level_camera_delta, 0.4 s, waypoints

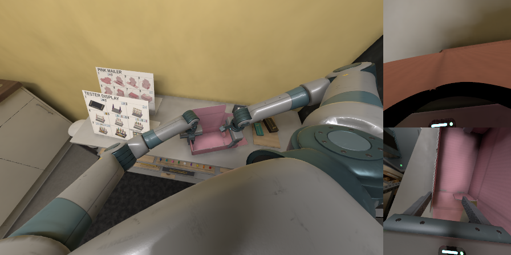R 222 712 376, -2 99 12, -20 -12 97, 97. L -5 758 368, 0 100 0, 98 0 19, 15. Base. Head -26 57. Camera 1654, 0 84 54, 100 0 0

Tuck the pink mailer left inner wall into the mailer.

R504512497493500499499 L499501501499499501492 B500500501
